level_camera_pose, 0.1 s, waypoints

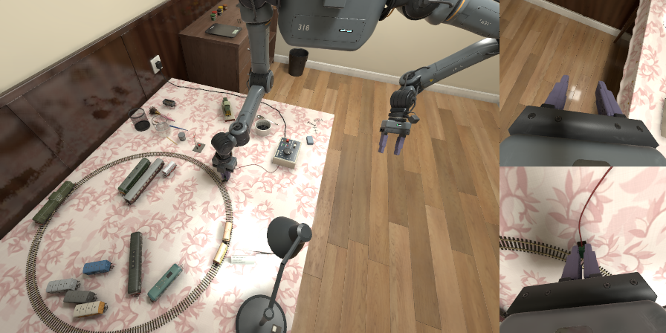R -97 840 600, 0 100 0, 94 0 -34, 11. L 589 698 631, -11 77 -63, -99 0 17, 52. Base. Camera 871, 1 79 61, 100 -1 0
R476710400500600500594500466011 L647675408489577437401500517052 B500500500

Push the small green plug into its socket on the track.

R476711400500600500594500466000 B499501500
